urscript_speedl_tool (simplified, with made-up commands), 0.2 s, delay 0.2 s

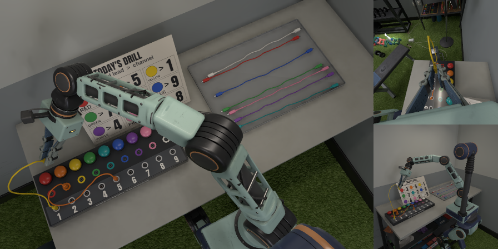R -390 842 218, -47 76 -45, -70 -1 72, 11. Base. Camera 1178, -1 94 35, 100 1 0

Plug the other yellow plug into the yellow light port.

speedl(in_tool([-0.209, -0.015, 0.028, 0.04, 0.54, -0.05]), a=5)
rq_move(255)
set_base([0.000, 0.000, 0.00])
